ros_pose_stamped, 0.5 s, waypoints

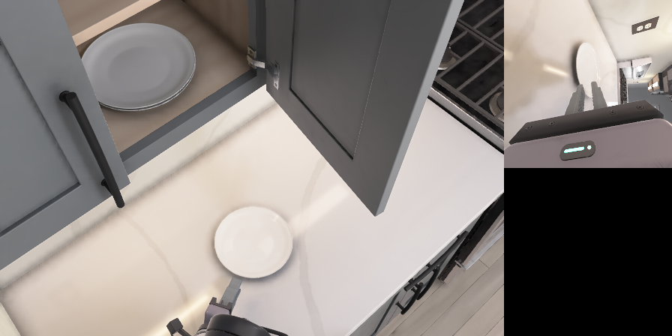R 533 21 72, 47 -77 -43, 22 -36 90, 18. Camera 141 265 1296, 43 -34 -84, -64 -76 -2
pose: {position: {x: 0.5331, y: 0.0210, z: 0.0725}, orientation: {x: 0.813, y: 0.228, z: 0.143, w: 0.516}}
gripper: {position: 0.0178}

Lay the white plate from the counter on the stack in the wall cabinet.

pose: {position: {x: 0.5618, y: -0.0165, z: 0.0251}, orientation: {x: 0.813, y: 0.229, z: 0.145, w: 0.516}}
